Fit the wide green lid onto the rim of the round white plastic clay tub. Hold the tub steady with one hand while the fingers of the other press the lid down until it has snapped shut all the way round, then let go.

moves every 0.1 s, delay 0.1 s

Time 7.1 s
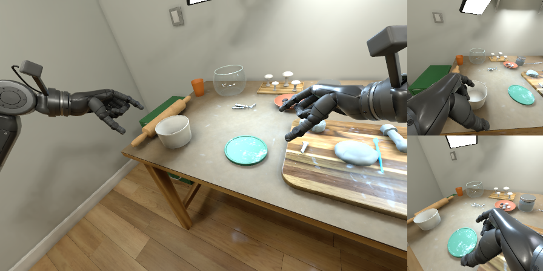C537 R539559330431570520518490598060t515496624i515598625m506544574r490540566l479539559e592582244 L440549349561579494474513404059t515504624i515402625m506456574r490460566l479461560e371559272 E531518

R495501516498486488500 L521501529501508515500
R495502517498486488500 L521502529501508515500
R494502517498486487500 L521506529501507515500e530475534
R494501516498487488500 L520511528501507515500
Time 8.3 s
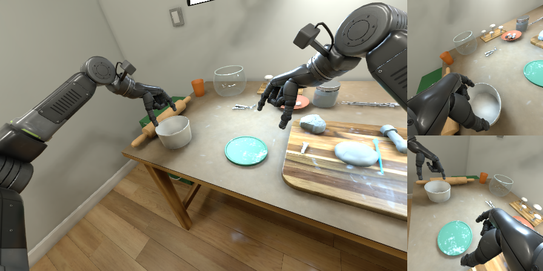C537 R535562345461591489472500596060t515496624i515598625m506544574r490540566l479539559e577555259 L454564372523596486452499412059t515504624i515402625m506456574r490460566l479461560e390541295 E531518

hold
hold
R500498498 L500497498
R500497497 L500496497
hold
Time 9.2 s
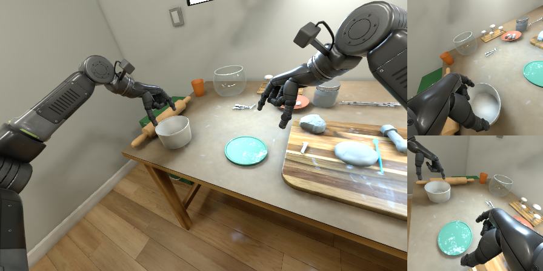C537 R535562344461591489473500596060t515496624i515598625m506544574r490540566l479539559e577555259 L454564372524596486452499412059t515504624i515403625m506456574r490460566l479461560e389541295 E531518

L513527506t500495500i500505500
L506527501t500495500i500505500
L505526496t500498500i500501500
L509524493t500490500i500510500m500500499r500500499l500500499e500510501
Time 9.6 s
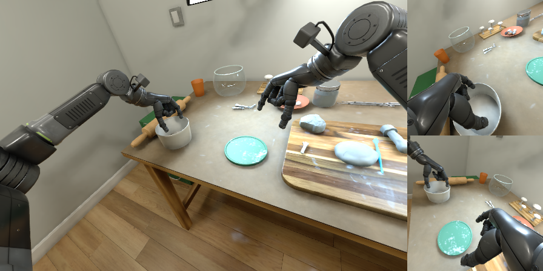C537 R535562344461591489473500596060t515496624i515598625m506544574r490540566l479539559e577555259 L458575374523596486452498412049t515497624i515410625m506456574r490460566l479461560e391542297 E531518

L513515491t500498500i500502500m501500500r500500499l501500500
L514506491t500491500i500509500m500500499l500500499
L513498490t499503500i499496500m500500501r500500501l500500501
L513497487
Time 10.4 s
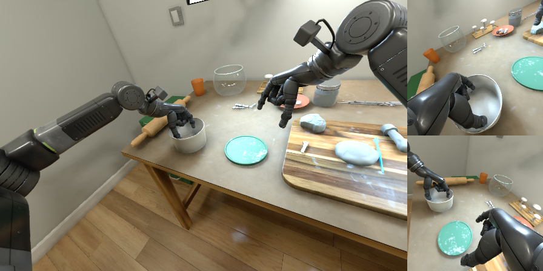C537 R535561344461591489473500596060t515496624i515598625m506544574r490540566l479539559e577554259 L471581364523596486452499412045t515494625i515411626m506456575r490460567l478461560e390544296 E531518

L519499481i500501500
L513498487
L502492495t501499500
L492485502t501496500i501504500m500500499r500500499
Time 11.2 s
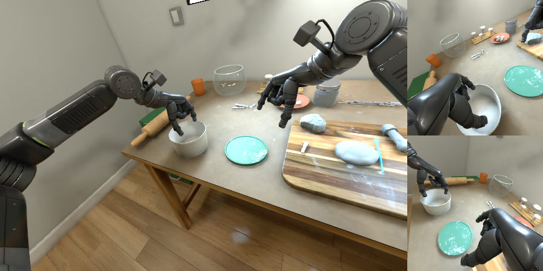C537 R535562344461591489473500596060t515496624i515598625m506544574r490540566l479539559e577554259 L474569360524596486453499411049t515497625i515410626m506456574r490460566l478461559e391541296 E531518

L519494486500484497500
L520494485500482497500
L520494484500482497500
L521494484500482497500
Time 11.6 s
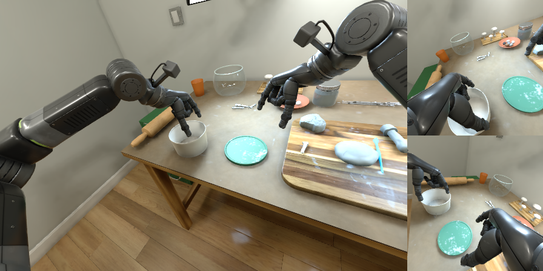C537 R535562344461591489473500596060t515496624i515598625m506544574r490540566l479539559e577554259 L481566355530595493475500403059t515504625i515403626m506456574r490460566l478461559e392538297 E531518

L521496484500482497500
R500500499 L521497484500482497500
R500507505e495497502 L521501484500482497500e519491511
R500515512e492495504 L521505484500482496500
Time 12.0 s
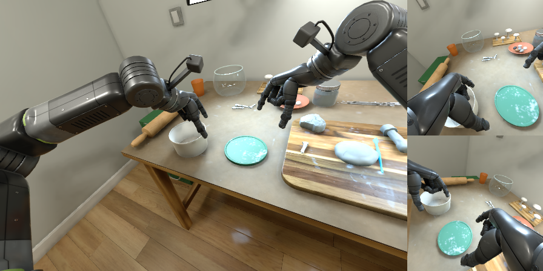C537 R535562344461591489473500596060t515496624i515598625m506544574r490540566l479539559e577555259 L490565349535594501501501400059t515504625i515403626m506456574r490460566l478461559e397533300 E531518

R500526515e492498504 L522514483500482496500
R501535513e495504503 L522523483500483497500
R501535509e498506501 L517529487500488498500
R501530505e500505501 L511531491500493499500
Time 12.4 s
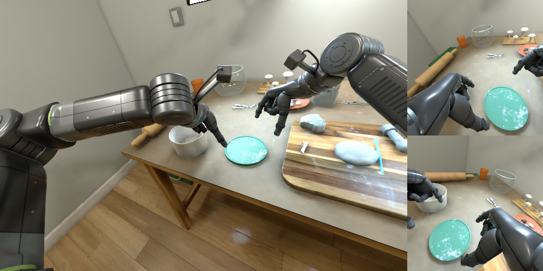C537 R534574351461591489472500596060t515496624i515598625m506544574r490540566l479539559e574554260 L499572343538592511525501403059t515504625i515403626m506456574r490460566l478461559e406531305 E531518

R500522503e500503500 L506527495
R500515501e500501500 L503520497
R500507499 L501510498
hold
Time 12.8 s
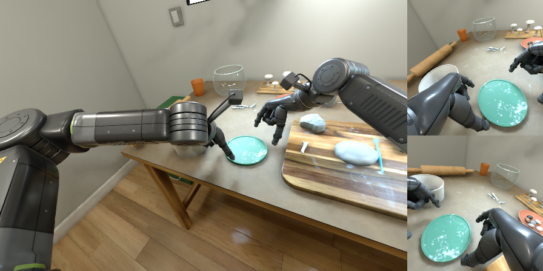C537 R534583352461591489473500596060t515496624i515598625m506544574r490540566l479539559e575555259 L501583342538592512529500404059t515504625i515403626m506456574r490460566l478461559e411533308 E531518

R500499498
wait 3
L501499499
L501499500
hold
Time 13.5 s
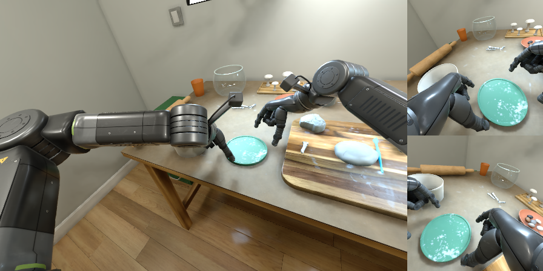C537 R534584352461591489473500596060t515496624i515598625m506544574r490540566l479539559e575556259 L501583342538592512529500404059t515504625i515403626m506456574r490460566l478461559e411533308 E531518

hold
hold
R500510498 L500510498
R500521497e502508499 L501521498
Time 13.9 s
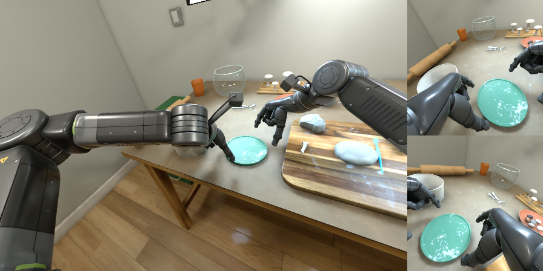C537 R534584352461591489473499596060t515496624i515598625m506544574r490540566l479539559e575556259 L501584342539591512529501404059t515504625i515403626m506456574r490460566l478461559e411533308 E531518

R499524497e503509499 L503524499
R496517497e501507499 L506516500
R491509495 L510508501
R487503494 L513503502
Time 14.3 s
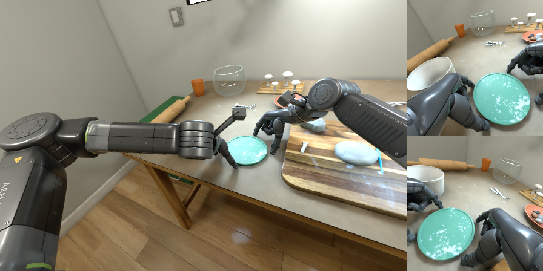C537 R533592352461591489473500596061t515495624i515598625m506544574r490540566l479539559e577559258 L503592343539591512529500404060t515504624i515403626m506456574r490460566l478461559e413536310 E531518

R490502496 L510502502
R494501498t501503500i500499500 L505500501i501500500
R497495498t502504501 L503495500501501500500
R498487497501501502500t502505501i501497501 L503486500t503496501
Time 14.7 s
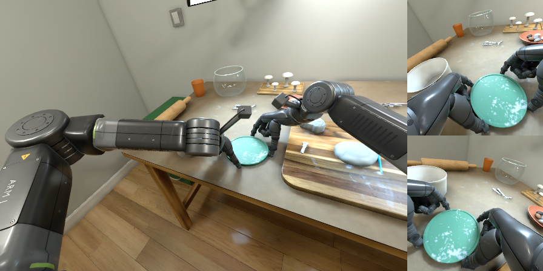C537 R531592351461591489473500596064t513493623i514600625m506544574r490540566l479539559e577559259 L506592344538592511529500404063t513507624i514401625m506456574r490460566l478461559e416536312 E531518

R498470497501503503500t503506501 L502469500501503500500t503495501i502503501
R498454495500504504500t504506502i503495502 L501454500501505500500t504495501
R497447495499505504500 L500447500501506499500i503504501e492486492
R495450496499505505500t505506502i503494502 L498449502500506499500t505496501i503505501e491488492
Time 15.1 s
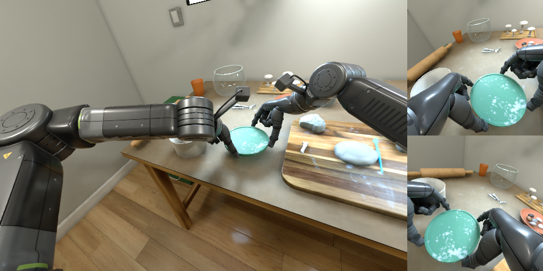C537 R531580350457590491478500597063t513494624i514600625m506544574r490540566l479539559e579555258 L505579344539592510524500403062t513505624i514400625m506456574r490460566l478461559e414531309 E531518

R484461500499507507500t504505501i502495501 L487459510500508500500e481496490
R471471505499510509500t503509502i501491502m500500499r500500499l500500499e488486504 L474469516500511500500i503506501e470506487
R458485508499511510500t502515502i501485503m500500497r500500497l500500497e485487505 L462485520500512499500t506495501e462517484
R453496510499511510500t502519502i501481503e484487504 L457495522501513499500i503506502e462522484
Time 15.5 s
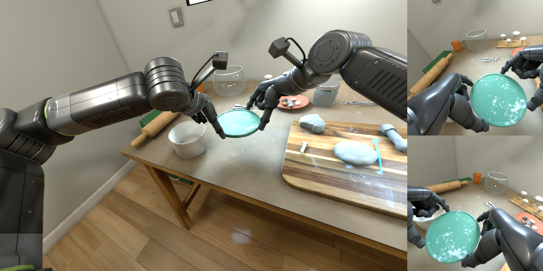C537 R524565352448585495490500599062t512495624i514599625m506544574r490540566l479539559e577547258 L497565349539592505513500401061t514505624i515400624m506456574r490460566l478461559e406530305 E531518

R451501510500512511500t504519502m500500497r500500497l501501497e482486506 L456500523501513499500i503507502
R452502510501512511500t507518502i503482502m500500497r500500497e479491507 L457500523500513499500i502507502
R451501510501512511500m500500497r500500497l501501498 L458500523500512500500t507494501i502508502
R450501509501512510500t509515501i502486501m500500497r500500497l500500498 L459501522501512500500
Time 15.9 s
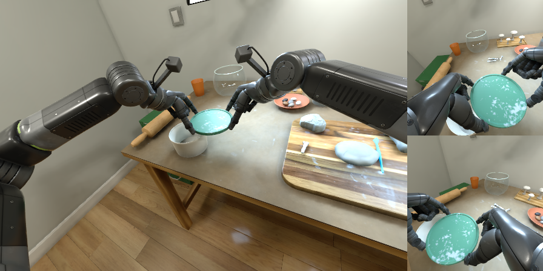C537 R506566358437577505507500600054t509500625i514594626m506544569r490540562l479540555e571542260 L478566359540591498495500400062t513505624i515401625m506456574r490460566l478461559e391539296 E531518

R454502508501510509500t509513501i501488501m500500497r500500497l500500498 L464502519500511500500t508493502
R460501507502508508500t509506501i501495501m500500497l500500498 L470500516500510499500t509493502i502508502
R468501505502507507500t508501501i502500500r499501499l500501499 L479499511501508499500t509492502i503509502
R475500502502505505500m500501499 L487499507501506499500i503510502
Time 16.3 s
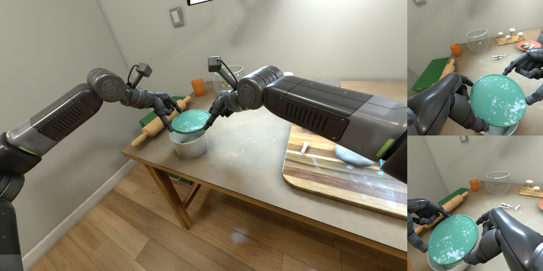C537 R490567362430570515521500598051t511502625i513592626m506544566r490540559l479540553e562541263 L462567367540591492481500402062t514505624i514400625m506456574r490460566l478461559e386543292 E531518

R483499500t507501501i502500500r500502499 L495498502
Rt507501501i502500501m500500501r500501500l500500501 Li504510502
R494498498500500501500t506501501i502500501m500499502r500500501 L504498497500501500500t506492501i503510502
R495498497t506504501i502496501m500499503r500500502l500499502 Li503511502
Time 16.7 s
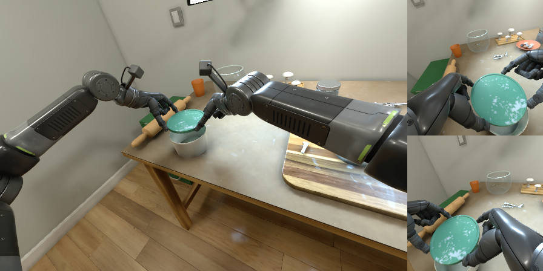C537 R486568363428567518524500597061t512496624i513598625m506544566r490542558l478541553e558541263 L459567369540591491478501403061t516505624i515401625m506456574r490460566l478461559e385544291 E531518

Rt506509501i501493501
Rr500500502
R495499497m500500501l501500501 L503498496t505491502
R494502491500500500500 L502502490500500499500
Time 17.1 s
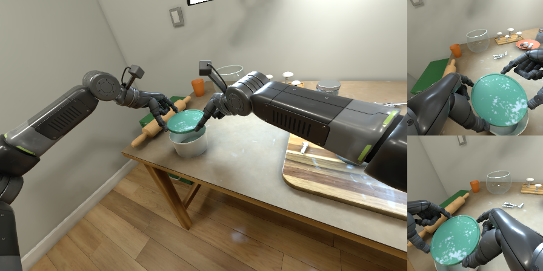C537 R486568363428567518524500597061t512495624i513598625m506544568r490541561l478540555e558541263 L459567369539592491477500403061t516505624i515402625m506456574r490460566l478461559e385544291 E531518

R493506485499500499500 L501506484499500498500t505490502i502511502
R494509486m500500499r500500499l500500499 L501509485
R495510491m500501498r500500498e502508501 L502511490
R495510496t506507502i501495501l500500498e498513503 L503511495
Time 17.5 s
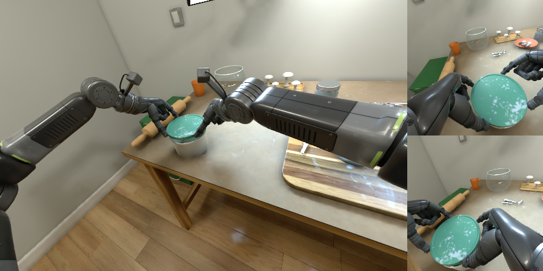C537 R485571359429568517524500597061t512495624i513598625m506544568r490541561l479540555e561540263 L458571365541591491478500403061t515505624i515402625m506456574r490460566l478461559e382546288 E531518

R496508498t506505502i501497501l500500499e497513503 L504508497i502511502
R496505498t505504502i501498501m500500501r500500501l500500501 L504504497t506490501
R496504498t506506501i502496501 L503503497
R496502498t506510502i502492502 L503502497t505490501
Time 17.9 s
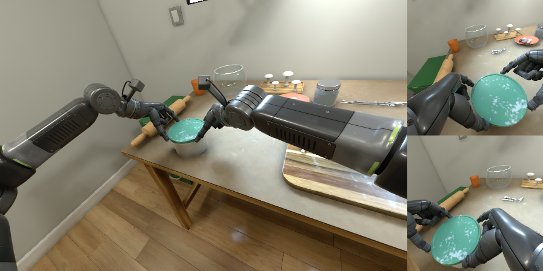C537 R485574358429568517524501597064t512494624i513600625m506544567r490541560l478540554e562544263 L458574364540591490478500402059t516503625i515403625m506456574r490460566l478461559e381548287 E531518

R496501498 L504502497i502510502
R496500498
R496500498t504507501i501494501 L503500497t505495501i502508502
R500500497t501502500i500498500 L498499498t505500502i502503502
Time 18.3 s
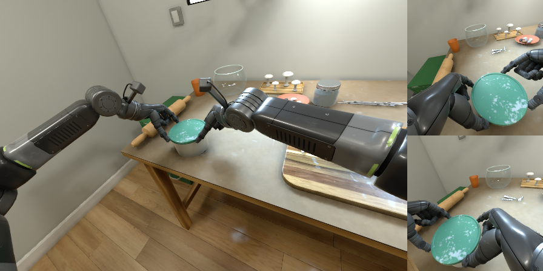C537 R485575359429568517524500597062t512495624i513600625m506544568r490541561l478540555e562545263 L458575364541591491478500402057t516502624i515403626m506456574r490460566l478461559e381548287 E531518

R505500496t500499500i500501500 L494498500t504501501i502502501
R510497495501500503500t500498500i500502500 L496492499t503501500i502501500
R512494495502500505500t500497500 L503485498501500501500t499502499i500497499
R516491495502501507500t501496500i501503500m500499503r500500502l500500502 L514481495502500503500t496505498i498493498
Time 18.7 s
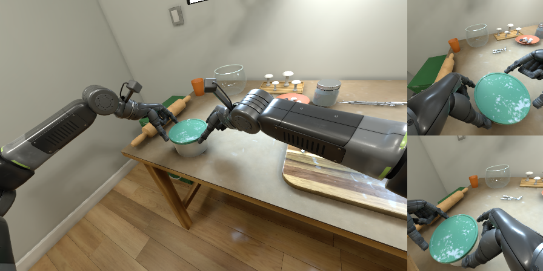C537 R488575357427566518524500597065t512493624i513601625m506544568r490541561l478540555e565545262 L457574364541591490478500403058t520504626i517405627m506456574r490460566l478461559e381548286 E531518

R518491494502500508500t502498500m500499505l501499503 L522484494502500504500t496505499i498493499
R517492495502500508500t502499500i501500500r500500502 L524490494501500504500t497504499
R513494496502500506500t502500500i501500500m500500503r500500502l501499502 L520495494501500503500
R506496497501500503500r500500502l500500502 L511497496
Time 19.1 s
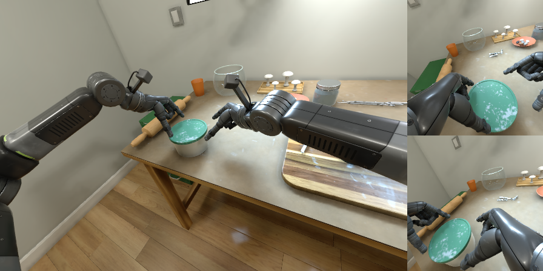C537 R494572356421558520524500597067t514490624i514601625m506543573r490541563l479539558e574548260 L465569363536593492478500403067t516509624i515398625m506456574r490460566l478461559e384544290 E531518

Rr500500502 L504498497500500501500
Rl500500501
Rr500499501
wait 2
Rt500499500i500504499m500500501 L500498499
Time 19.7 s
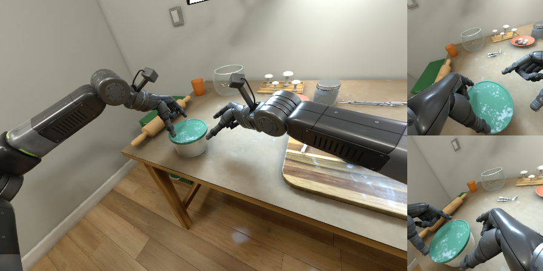C537 R495572356420556520524500597066t515490624i515600625m506543574r490540566l479539560e576549259 L467569362535594492478500403067t515510624i515399625m506456574r490460566l478461559e386543292 E531518

Rt500493497i501512495m499504512r499500506l500500501
Rt500484492i503518492m498527535r498507527l501500515
Rt500479487i505521487m498565537r496544547l497520540
Rt499481486i505517487m499577518r499578534l492562538
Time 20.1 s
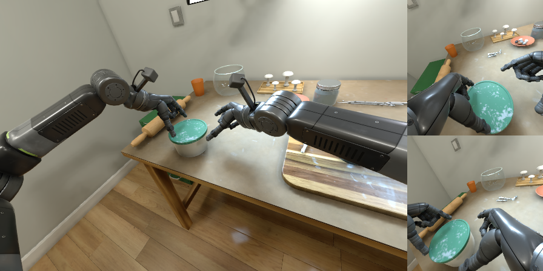C537 R495572356420556520524500597093t515479619i517615619m505558602r488543586l480538571e576549259 L466569362535593492477500403067t515510624i515399625m506456574r490460566l478461559e386543292 E531518

Rt500489490m500554499r498578508l489582506
Ri501506495r499546491l493559486
Rm500510496r500517492l500524484
Ri500501499r500506496l501507492
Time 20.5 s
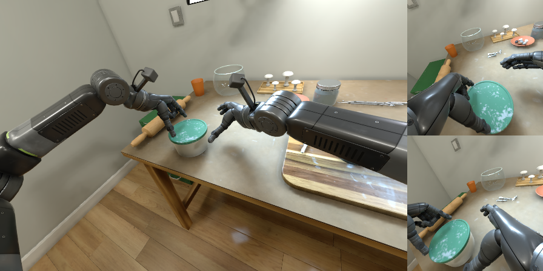C537 R495572356420556520524500597096t515464606i521629608m504626610r487627607l468620590e576549259 L466569362535593492477500403067t515510624i515399625m506456574r490460566l478461559e386543292 E531518

R499502499501500501500l501504495 L501499498t500496501i500503500e502503504
R497508500501500503500 L503500498500500501500t500493502i500504501m500500499r500500499l501500499
R493515502501500504500 L506502498501500503500t500496501i500499500m500500501r500500501l501500500
R488518504501499504500e488515506 L508502497501501504500i500496499m500500501r500500501
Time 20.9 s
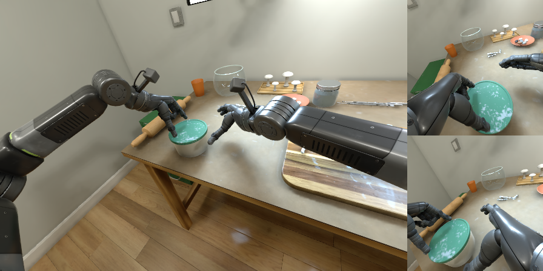C537 R494574357418554520524500597096t515464606i521629607m504631608r487631604l470624584e575550259 L467569362534594492477500403060t515505625i515405627m506456573r490460565l479461559e386544292 E531518

R484519504500499503500t500501501i500499501m500499501r500498502l500499501 L509503496500501505500t500498500i500499499m500500498r500499498l500500499
R481517505500500503500t500503502i500498501m500498501 L508503497500500505500m500500497r500500497l500500498
R480513504t500504504i500495504m500495504r500496504l501496505 L508502497501500504500m500500497r500500497l500500497
R481510503t500504504i500495504m500495504r500495504 L507501497501500504500t500499500m500500497r500500497
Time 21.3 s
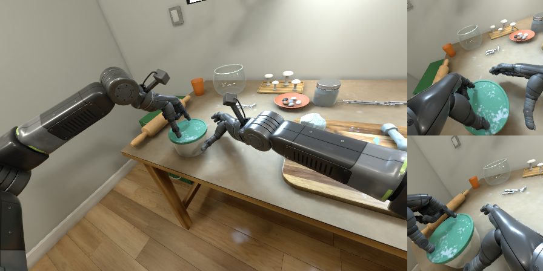C537 R487582359416550519523501597096t515466608i521628608m504629609r487629606l470622587e570556261 L470571361527596492477499403056t515503625i515406627m506456572r490460564l479461557e388542294 E531518

R484506502t500508507i500494505m500495504r500495504l501495505 L506501497t500502499i500495498m500500503r500500503l500500503
R489504501t500503503m500495504r500495504l501496504 L505501498500500502500t500499500i500495499m500500503r500500503l500500503
R494502500t500506504i500492506m500495504r500495504l501495504 L503501498t500498500i500496499m500500501r500499500l500499500
R497500499t500507504i500496503m500495504r500495504l501496504 L501502498500500501500t500501499i500496498m500500501r500500501l500500501
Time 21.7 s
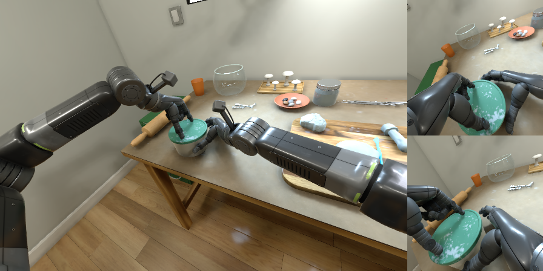C537 R481585360416550520523501597096t515472614i521621614m504622615r487622612l471617593e563559263 L472572361524597493477499403057t515503625i515405627m506456573r490460565l479461559e391540296 E531518

Ri500496503m500495503r500495504 L500503499t500498500i500499499m500500501r500500501l501500500
Rt500500501i500497502m500495503r500496503 L500502499i500501500m500500498r500500499l501500499
Rt500499499 Lr500500497l500500498
Rt500503501i500496503m500496503r500496502l500497502 Lt499500500m500500497l500500498
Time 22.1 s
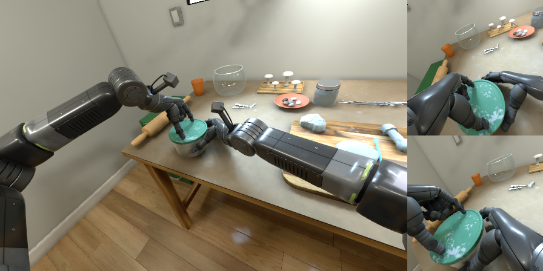C537 R480585361416550520523501597096t515477618i521615618m504616619r488616616l472613596e562559264 L472573361523597494477499403057t516502625i516403626m506456572r490460564l479460558e391540296 E531518

Rt500510505i500491505m500491505r500491505l500492506 Li499500500m500500499
Rt500510506i500490506m500490505r500495503l500491506 Lt499501500
Rt500508504i500495503m500496503r500495503l500496503 Lm500500501r500500501l500500501
Rt500499499i500498501m500501500r500495501l500497502 Lt500501500
